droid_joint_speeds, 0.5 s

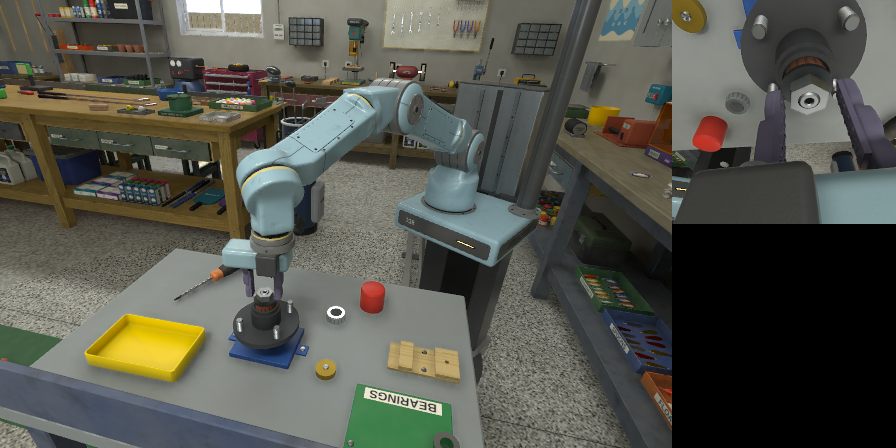R joints -5 62 1 48 -24 82 -58, 754 62 124, 1 0 -100, 64 -77 1, 37. Torso joints 577. Camera 1024 470 505, -63 -63 -46, -72 70 3

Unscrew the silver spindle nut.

[-0.11, 0.18, -0.42, -0.38, 0.28, 0.30, 1.87, 0.49, 0.000]
